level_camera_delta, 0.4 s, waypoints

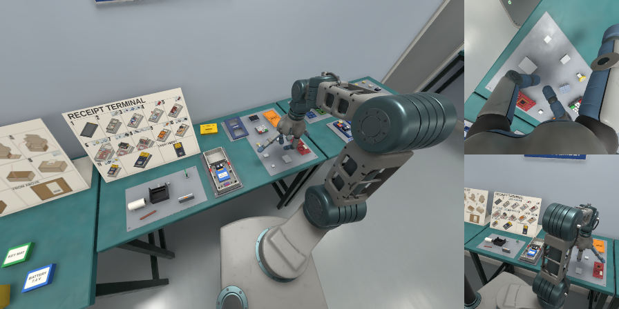R 232 557 467, -2 100 -1, -39 1 92, 13, tips 0 -16 157, 124 0 138, 0 16 157, -124 0 138. Base. Camera 636, 0 81 59, 100 0 0

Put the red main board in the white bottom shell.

R627513538502502499499t500500500i500500500m500500500r500500500 B500500500
